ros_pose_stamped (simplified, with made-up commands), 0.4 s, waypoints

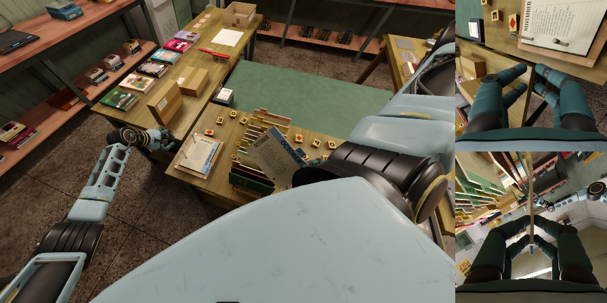R 150 -343 290, 73 63 -27, -49 75 45, 0, tips 18 -5 130, 19 8 131, -19 8 130, -19 -6 131. L 596 2 148, 27 -54 -80, -63 53 -57, 11, tips 19 13 131, 19 -14 131, -19 -14 131, -19 14 131. Base. Head -30 60. Camera 111 -36 739, 43 -25 -87, -50 -87 0
right_pose: {position: {x: 0.1498, y: -0.3432, z: 0.2897}, orientation: {x: -0.093, y: 0.791, z: 0.341, w: 0.499}}
right_gripper: {position: 0.0000}
right_thumb: {thumb_x: 0.0185, thumb_y: -0.0052, thumb_z: 0.1302}
right_index: {index_x: 0.0186, index_y: 0.0083, index_z: 0.1307}
right_middle: {middle_x: -0.0186, middle_y: 0.0076, middle_z: 0.1303}
right_ring: {ring_x: -0.0186, ring_y: -0.0061, ring_z: 0.1306}
left_pose: {position: {x: 0.5960, y: 0.0017, z: 0.1485}, orientation: {x: -0.369, y: 0.873, z: -0.319, w: 0.022}}
left_gripper: {position: 0.0109}
left_thumb: {thumb_x: 0.0186, thumb_y: 0.0134, thumb_z: 0.1311}
left_index: {index_x: 0.0186, index_y: -0.0137, index_z: 0.1308}
left_middle: {middle_x: -0.0186, middle_y: -0.0137, middle_z: 0.1308}
left_ring: {ring_x: -0.0186, ring_y: 0.0136, ring_z: 0.1309}
base: {forward: 0.0000, left: 0.0000, turn_left: 0.000}
head: {pan: -0.524, tilt: 1.047}

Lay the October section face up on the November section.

right_pose: {position: {x: 0.2473, y: -0.2181, z: 0.2631}, orientation: {x: 0.126, y: 0.677, z: 0.445, w: 0.573}}
right_thumb: {thumb_x: 0.0185, thumb_y: 0.0223, thumb_z: 0.1107}
right_index: {index_x: 0.0186, index_y: -0.0324, index_z: 0.0962}
right_middle: {middle_x: -0.0186, middle_y: -0.0313, middle_z: 0.0964}
right_ring: {ring_x: -0.0186, ring_y: 0.0325, ring_z: 0.0966}
left_pose: {position: {x: 0.5959, y: 0.0018, z: 0.1484}, orientation: {x: -0.369, y: 0.873, z: -0.318, w: 0.022}}
left_gripper: {position: 0.0113}
left_thumb: {thumb_x: 0.0186, thumb_y: 0.0136, thumb_z: 0.1312}
left_index: {index_x: 0.0186, index_y: -0.0138, index_z: 0.1313}
left_middle: {middle_x: -0.0186, middle_y: -0.0139, middle_z: 0.1313}
left_ring: {ring_x: -0.0186, ring_y: 0.0137, ring_z: 0.1313}
base: {forward: -0.0001, left: 0.0001, turn_left: 0.000}
